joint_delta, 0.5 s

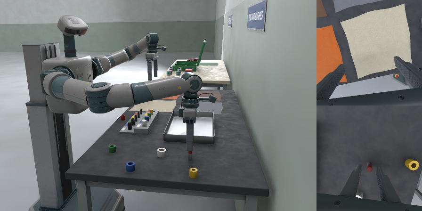R joints 90 41 -81 66 86 -97 24, 735 -390 65, 0 0 -100, 0 -100 0, 38. L joints 111 77 -84 122 109 -110 44, 422 435 191, 0 0 -100, -9 -100 0, 128. Torso joints 564. Base. Camera 799 -1440 534, -17 95 -28, 98 18 -1

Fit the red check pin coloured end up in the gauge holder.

R492501481500505526500500 L507499494499502500500500 T498 B500500500
